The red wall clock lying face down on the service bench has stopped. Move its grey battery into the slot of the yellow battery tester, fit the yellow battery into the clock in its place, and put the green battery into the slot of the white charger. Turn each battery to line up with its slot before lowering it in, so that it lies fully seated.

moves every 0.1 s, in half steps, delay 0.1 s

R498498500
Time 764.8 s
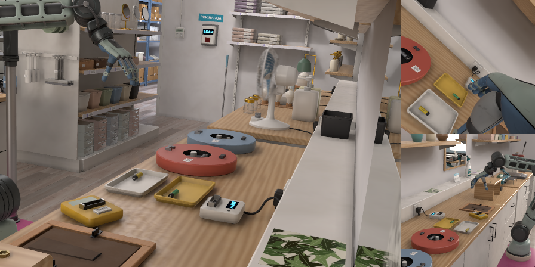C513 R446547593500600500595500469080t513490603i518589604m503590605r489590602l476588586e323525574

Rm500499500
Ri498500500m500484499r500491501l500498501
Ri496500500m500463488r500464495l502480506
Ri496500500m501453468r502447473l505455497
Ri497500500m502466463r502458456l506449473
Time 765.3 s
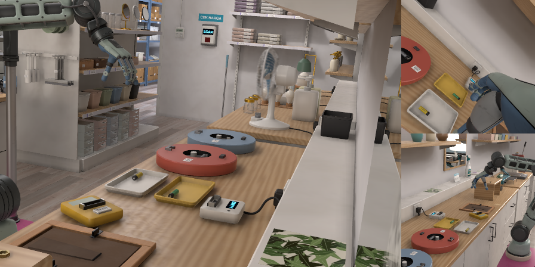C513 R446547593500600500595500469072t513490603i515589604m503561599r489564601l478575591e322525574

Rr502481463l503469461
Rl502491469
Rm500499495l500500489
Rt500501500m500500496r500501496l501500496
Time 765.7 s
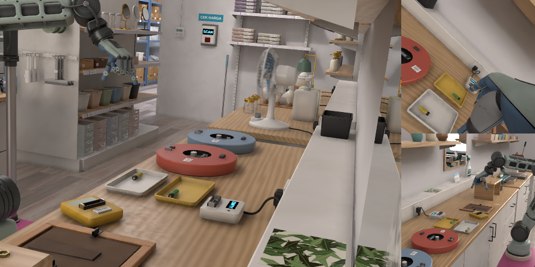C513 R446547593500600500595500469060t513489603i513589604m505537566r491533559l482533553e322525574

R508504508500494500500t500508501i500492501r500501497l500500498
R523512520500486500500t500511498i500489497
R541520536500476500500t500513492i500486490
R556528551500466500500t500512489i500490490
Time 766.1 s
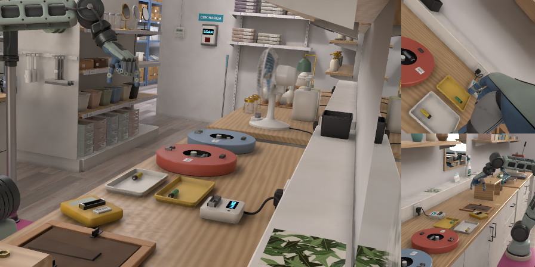C513 R450549596500600500597500476045t513499603i513578603m505537563r491534556l482533551e325524573

R568534559500458500500t500514498i500490500m500500499r500500499l500500499
R576538565502454500500t500500498i500499496m500500499r500499500
R579542571502452500500t500503498i500496498r500500499
R579544571502452500500t501515494i502485494m500500498r500500498l501501498
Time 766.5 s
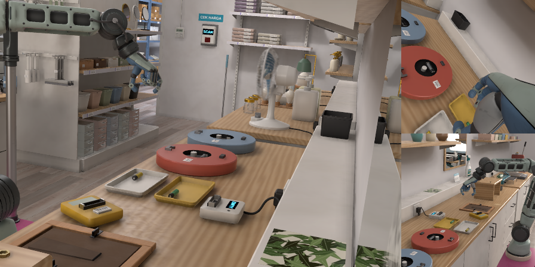C513 R466557609499600500600501508030t513510597i513568596m505537562r492533555l482533550e341518566

R579544569502452500500t500498497i500502498m500500501r500501500l501500500
R578546567502452498500t500500499i500499498m500500501
R576550567502452498500t500491498i499510499
R576554565500452500500r500500501
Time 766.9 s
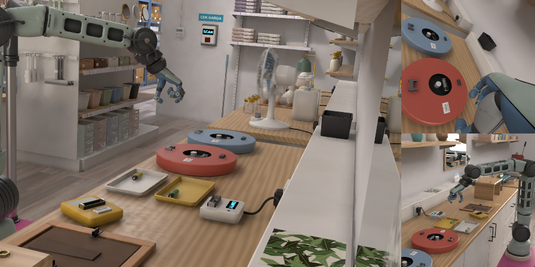C513 R483567624500600500590500543025t513513593i513565593m505537562r492534555l482533550e366515561

R574560564500452500500
R571564560502452500500
R566568557502452500500
R561576552502452500500
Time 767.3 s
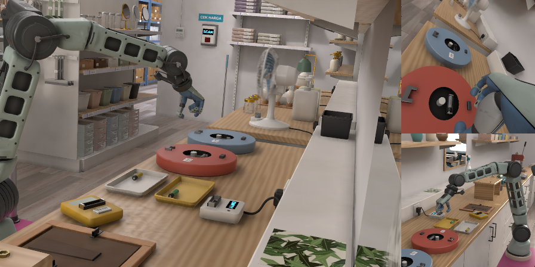C513 R500581638500600500568501573032t513509591i513570592m505537562r492534556l482533550e395519560

R553580546502454500500
R543580536502456500500
R530570526502464500500
R518554518500472500500
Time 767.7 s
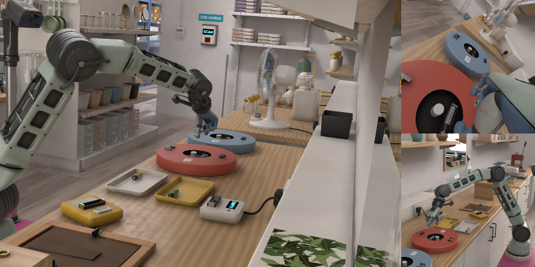C513 R511599647500600500540500592032t513509591i513570592m505537562r492534556l482533550e422529559

R508530508500484498500
R503510503
hold
hold
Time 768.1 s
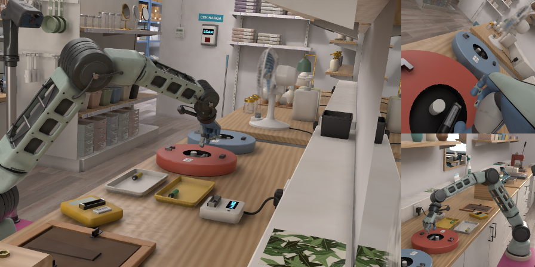C513 R513605649500600500530500595032t513509591i513570592m505537562r492534556l482533550e431535558

R498498498
hold
hold
R496496499
hold
R496496501
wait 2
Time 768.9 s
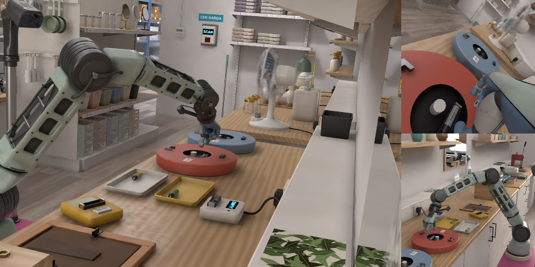C513 R513605649500600500531500595032t513509591i513570592m505537562r492534556l482533550e430534558

R497512495
R495526489
R495532489
R494530493
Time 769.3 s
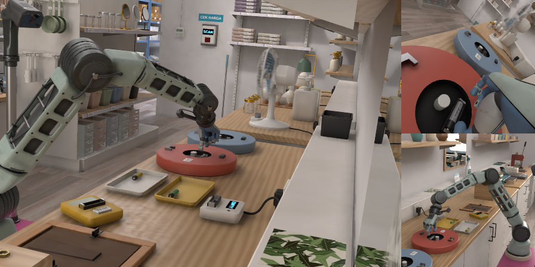C513 R513609647500600500531500595032t513509591i513570592m505537562r492534556l482533550e431535557

R495524497
R498516498
R498508498
R498504498
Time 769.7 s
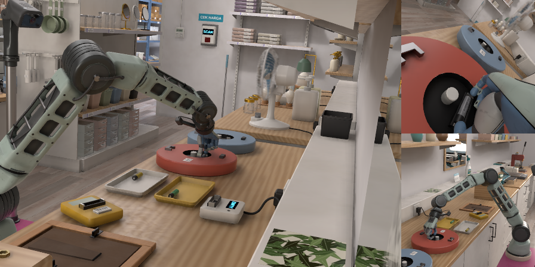C513 R512614647500600500531500595032t513509591i513570592m505537562r492534556l482533550e432536556

hold
hold
Rt500504499i500495499
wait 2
Rt500502500i500499500
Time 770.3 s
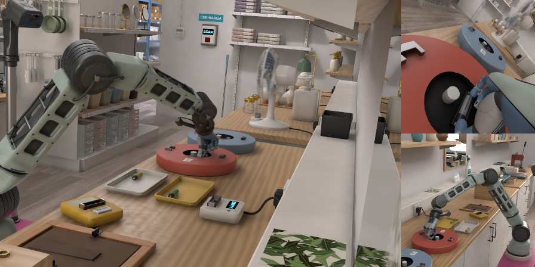C513 R512614646500600500531500595027t513512591i513567591m505537562r492534556l482533550e432536556

Rt500511498i501489497m500500499r500500499l500500499
Rt502522494i504479492m500500497r500500497l500500498
Rt503529490i505473487
Rm500500497r500500498l501500498
Rt502528489i504472486m500500497r500500498l501500498
R497502503500498502500r500500498
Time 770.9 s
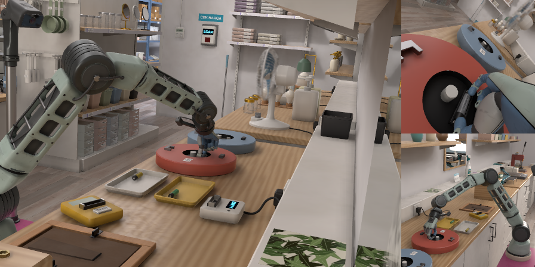C513 R513614646500600500531500595026t515513592i517568592m505537559r492534553l483533547e432536556

Rm500500497r500500498l500500498
R498502500
Rm500500498r500500498l500500498
Rt502528488m500500498r500500498l500501498
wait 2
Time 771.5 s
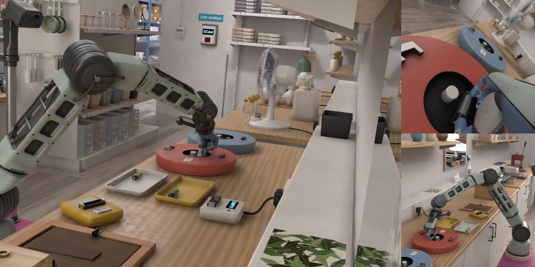C513 R512614647499600500530500595026t514513592i513568592m505537554r492534549l482533544e433536556

R498500500496500501500m500501499r500501499l500501499
R498500500490500502500
R498498502488500503500
R498498502484500503500
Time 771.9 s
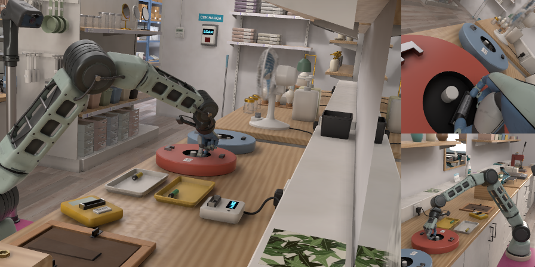C513 R512614647498600495530505595027t514513593i513567591m505538553r492534548l482534543e433536558

R498496502483500506500t502527487i505474489r499501499l500501500
R498496502483500506500
R498496500486500503500t501525487i504476490
R498498500490500502500t501524488i502476491r500501500
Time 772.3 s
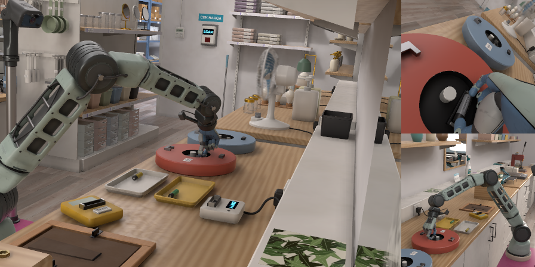C513 R512613647494599484530516594027t514513593i516567591m505538553r491535547l482535543e433536563

Rt501523489i502477491
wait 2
R498498500t500512495i501488497
Rt501500500i500499500
R494494499504498499500t500498500i500501500
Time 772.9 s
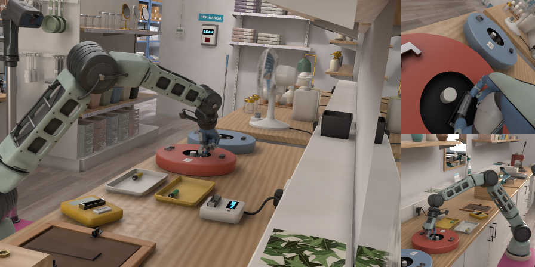C513 R512613647494598482530519593027t514513593i513568591m505538553r491536547l482535543e433537565

R493492497509498496500t500497500i500503501
R493494497517498494500t500496499i500505503
R496498499521498493500t499495499i500503502m500499504r500500503l500500502
R497504497517500494500t499497499i500500499m500498506r500498505l500498504
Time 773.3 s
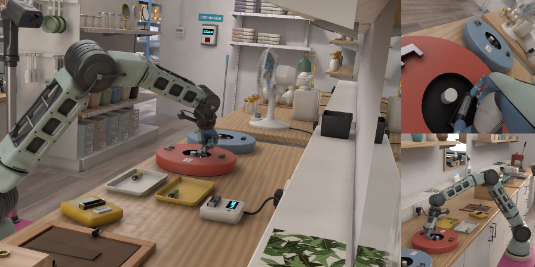C513 R512612647496599489529512595031t514510593i513570593m505538553r491536547l482535543e432536561

R498506498514500497500t499499499m500499506r500499503l501498505
R498506500510500498500i499499499m500500505r500498503l500499503
R498506498t500501500r500499503
Rt500501500m500500502l500500501
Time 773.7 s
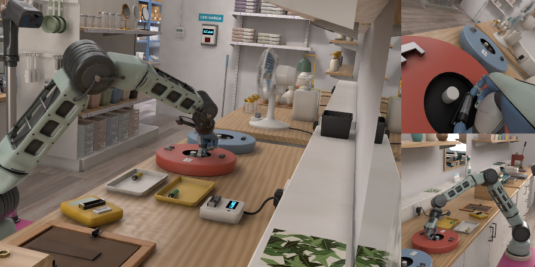C513 R512614647499600499529501596033t513508591i513570592m505536560r492534552l482533548e433536556

hold
Rr500500501
Rl500500501
Rt501503499i501496499m500500501r500500501l501499502
Rt501505499i501495499
hold
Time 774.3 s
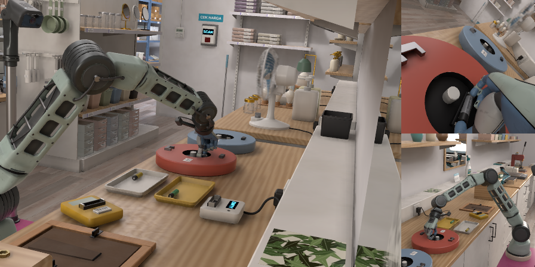C513 R512614647500600500529500596029t513510591i513568591m505536562r492533555l482533550e432536556

Rt500504500i500499500
Rt500508499i501492499m500500499r500500499l500500499
Rt500515497i502484496m500500497r500500498l500500498
Rt501521494i503478492r500500497
Rm500500497l501500498
Rm500500497r500500498l501500498
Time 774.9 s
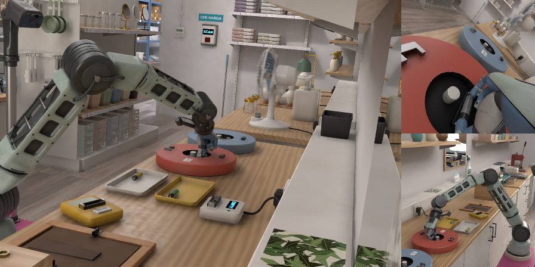C513 R512614647500600500529500596027t513513591i513569591m505536560r492533553l482533548e433536556

Rr500500498
Rm500500497r500500498l500500498
hold
Rm500500497r500500498l500500498
hold
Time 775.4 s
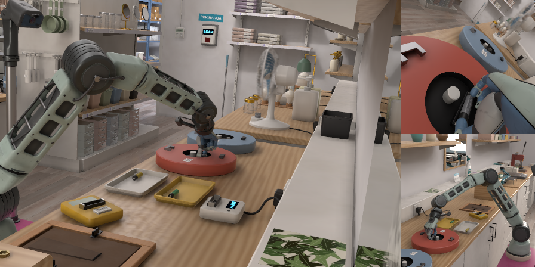C513 R512614647500600500529500596027t513513592i513569592m505536555r492533550l482533545e433536556

R498500500498500500500
R498500502496500501500m500501499r500501498l500501499
R498498502490500502500
R498498502486500503500
R498498502487500505500
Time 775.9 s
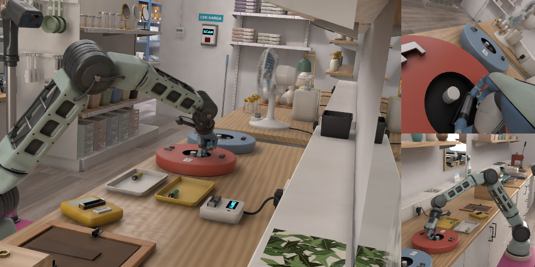C513 R512614647499600496529504596027t514513592i513568591m505537553r492534548l482533544e432536558

R498498502487500505500
R498496502484500503500
R498496502484500503500
R498498500488500503500
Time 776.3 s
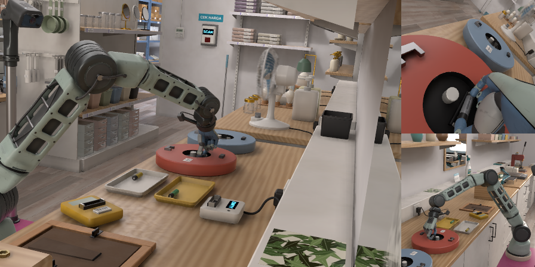C513 R512613647496599487528514595027t514513592i513568591m505537553r492534548l482534544e433536562

R498500500492500502500
R498500500
hold
hold
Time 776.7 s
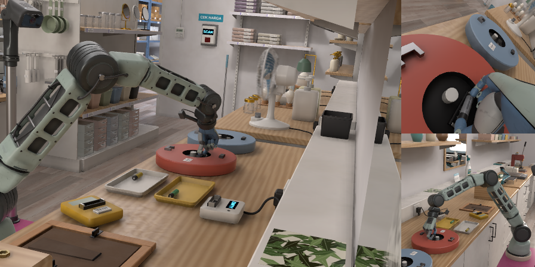C513 R512613647494598481528520594027t514513592i513568591m505537553r492534548l482534544e433537565

R498500498498500500500t500517494i503482495m500501499r500501499l500501499
R498498500496500501500t499514494i502485496
R498498498496500501500t499512495i502487497
R498498498496500501500t499510496i502488497r499501500
R497498495498500500500t499508497i502489498
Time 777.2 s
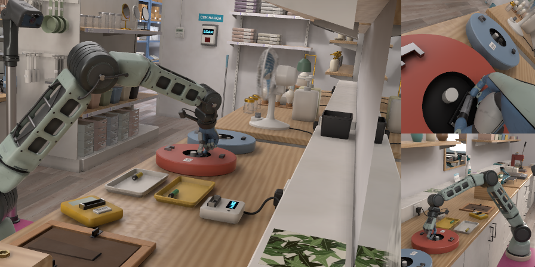C513 R512612647494598480528521594027t514514592i513569591m505538552r492535547l482535543e433537566

R496498491502500500500t498507497i501490498
R495500489506500499500t498506498r500501500
R493500489507500496500t499505498i501490498
Ri501491498
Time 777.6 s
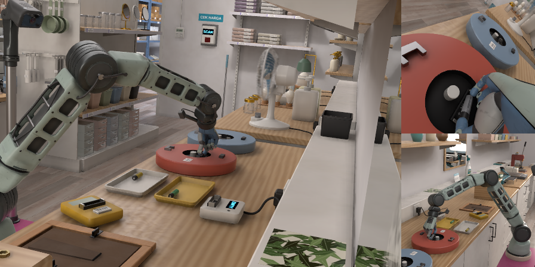C513 R511613645494598481528520594027t513514591i513570592m505538552r491536547l482535543e432536564

hold
hold
hold
Rt500502499i501496499
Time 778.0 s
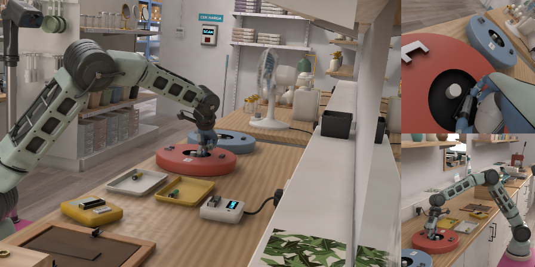C513 R511613644495598483528518594027t513514591i513569592m505538552r491536547l482535543e431535563

R498494500t499500500i500499500
R498488500t499499500i500501502
R500478500504500499500
R505464505516500497500t500497501i500501500m500499501r500499501l500500501
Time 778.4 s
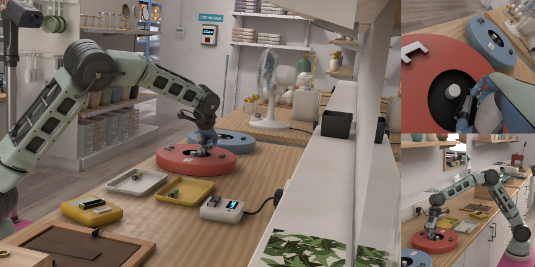C513 R511612644495598483528518594028t512513591i513570592m505538552r491536547l482535543e431535563

R510456510527500492500i500499498m500499505r500500503l501498502
R508470508519500494500t501497500m500498506r500500504l500499504
R502488502m500499506r500499503l500499503
R498498500502500500500t500499500m500500505r500497504
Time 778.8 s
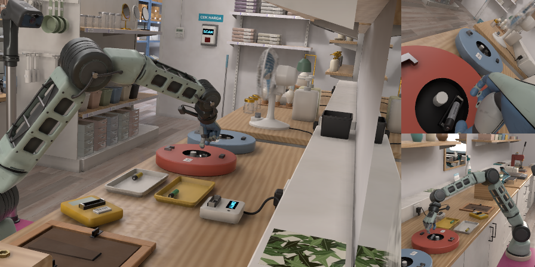C513 R513605646499600496529504596030t513510591i513569592m505537557r492536550l482533545e430534558

R498498500r500498503l500500501
Rm500500502l501500501
Rr500500502l501500501
Rm500500501l500500501
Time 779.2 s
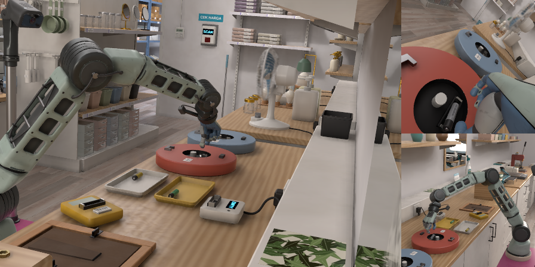C513 R513605646499600497529503596031t512509591i513569592m505536562r492533554l482533548e431534558

Ri500501502l500500501
Rt501496506i499505508
Rt503490511i499512512
Rt500484511i500515509l500500501
Rt499485506i501512504
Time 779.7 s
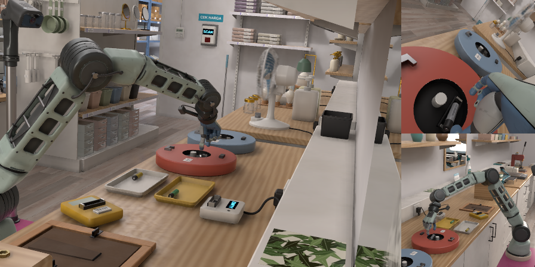C513 R513605646499600497529503596043t514502600i512580602m505537562r492533555l482533549e431535558

Rt499491501i501506500l500500501
Rr500501500
hold
Rt499499500
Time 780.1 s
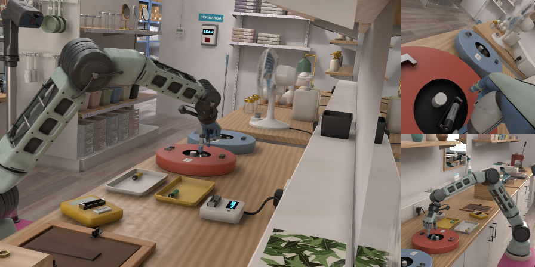C513 R513605646499600497529503596058t513491603i513586605m505537562r492534555l482533550e431535558

R498498498500502500500t499504501i500497500
R498496498500508498500t500516501i500489500
R496494501499516496500i500490500
R496494501499528494500t500512500i500493499
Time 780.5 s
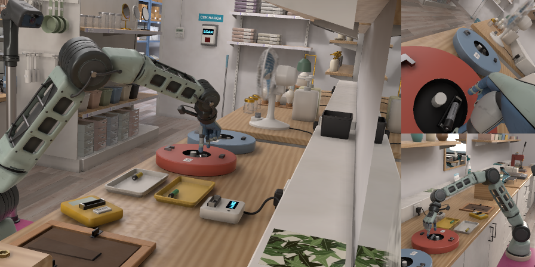C513 R513605646500600497533503594044t513500605i513577606m505537562r492534555l482533550e430534558

R496494499497540495500t500511500i500492499
R496494499496548493500t500513500i500489500
R494492499494550491500t500512500i500488500
R494492499494552491500t500509500i500488500
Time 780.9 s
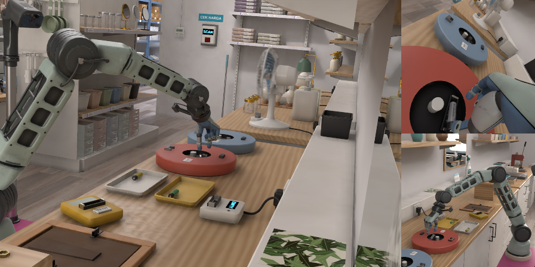C513 R513604646503600494560503580023t513515605i513565605m505537562r492534555l482533550e420529565

R496492499494554493500t500499500i500498500
R495492497492554493500t500505499i501493499m500500499r500500499l501500499
R495492497492554493500t500504500i500496500m501500500r500499500l501500500
R496494499490554494500m500500501
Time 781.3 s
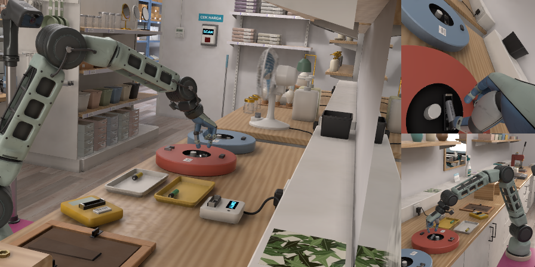C513 R512603645504599488587502549013t513521604i513557605m505537562r492534555l482533549e409525576

R498494498491554496500t500501500i500498500m500500501r500500501l500500501
R498492498491556496500t500507498i501493498m500500498r500501499l500500499
R497492497491554496500t500501500i499500500m500500499r500501500l500500501
R498496498491550498500i499502500
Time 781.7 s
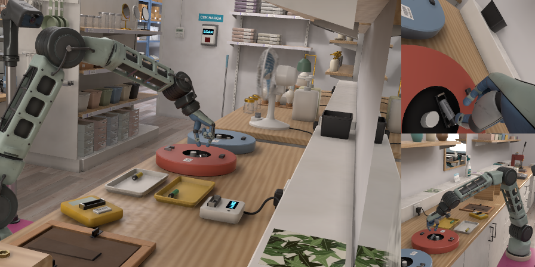C513 R512601644501598480600501510005t513526604i514551604m505537562r492534555l482533549e405526587

R498498498492546500500m500500501r500500501l500500501
R498498498492538500500
R498498498494528499500
R498498498496516499500
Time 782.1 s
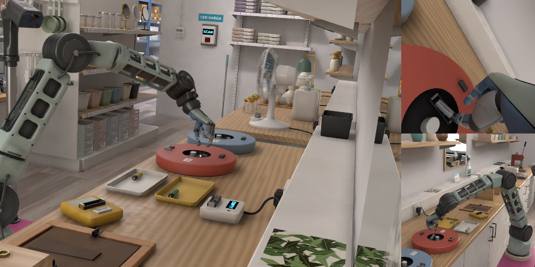C513 R512601644494597476598500478008t513524605i513554605m506537562r492534556l482533550e407530596

hold
R498498498500500500500
hold
hold
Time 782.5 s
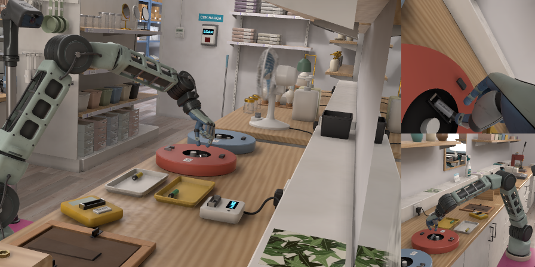C513 R512601643493597475596500474009t513524605i513554605m506537562r492534556l482533550e408532598

R497508497
R496522491
R495530489500498500500
R493530489
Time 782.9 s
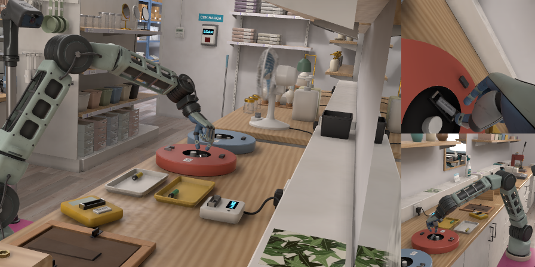C513 R511605642493597475597500474009t513524605i513554605m506537562r492534556l482533550e408531598

R494524493
R497516497
R498510498
R498506498
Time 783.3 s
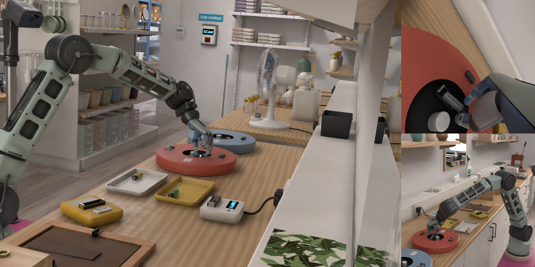C513 R511610641493597475597500475009t513524605i513554605m506537562r492534556l482533550e408532598

hold
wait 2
Rt500506500i501497501
hold
Ri500495500
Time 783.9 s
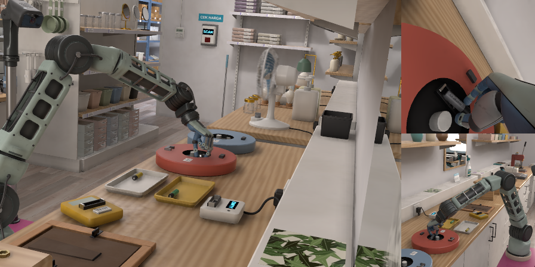C513 R511611641493597475597500475007t513525605i513554605m506537562r492534556l482533550e408532598

Rt500503500i500495500
Rt500505498i501493498r500500499l500500499
Rt501511496i502488496m500500498r500500497l500500498
Rt501516494i502485494m500500497
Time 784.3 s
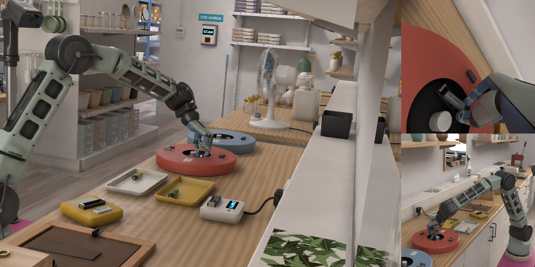C513 R511610641493597475597500475003t513528605i513551606m506537562r492534556l482533550e408532598

Ri502486494l501500498
Rt501516494i503485494m500500497r500500498l501500498
Rr500500498
Rm500500497r500500498l500500498
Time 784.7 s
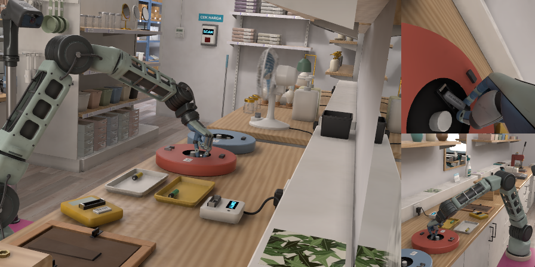C513 R511611641493597475597500475001t513529604i513550605m506537559r492534553l483533548e408532598

R498494500
R498490500t501515495m500500497r500500498l500500498
R498486500
R498478498
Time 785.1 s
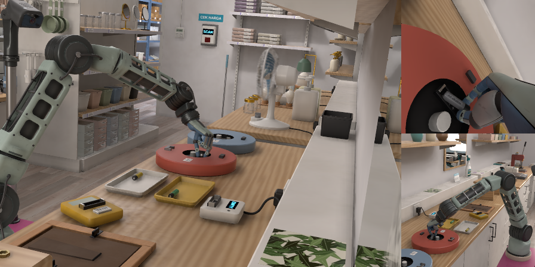C513 R511610641493597475597500475001t513530604i514550605m506537556r492534550l482533546e408532598

R498462498m500501498r500501498l500501498
R494452493502492500500
R485454477504476499500
R474462455504460499500t503516494r499501499l500501499
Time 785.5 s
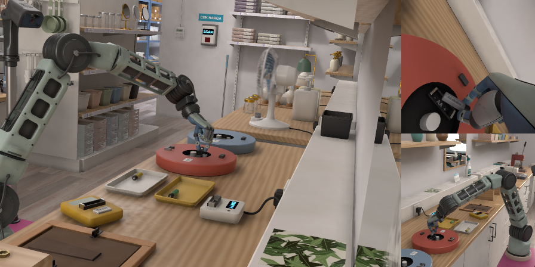C513 R511603641494597475597500477002t512529604i514550605m506538553r492535548l482534543e407530596

R462470433504450501500
R453478418506444501500
R450484413506442501500
R449488411504444501500
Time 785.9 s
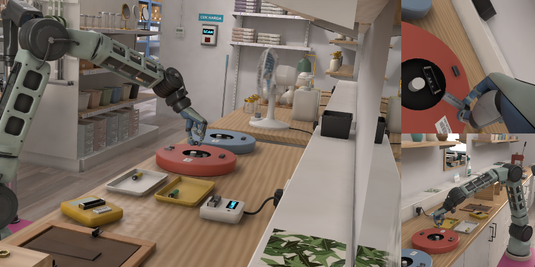C513 R504597627502597478599501512002t513529604i514550605m506538553r491535547l482535543e394520577

R455490418505450503500
R459492425505454503500
R461494427502456502500
R462494429502458502500
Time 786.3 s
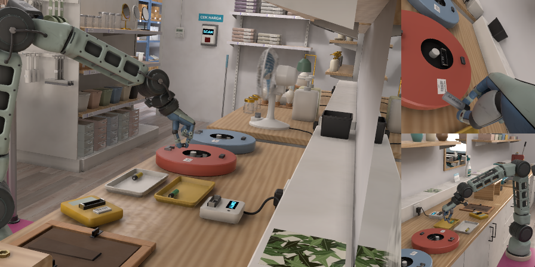C513 R494595610508598484587501549002t513529604i514550605m506538553r491535547l482535543e379516561

R462496429503458503500
R458496421503452505500
R454496412503446505500
R448496405503442503500
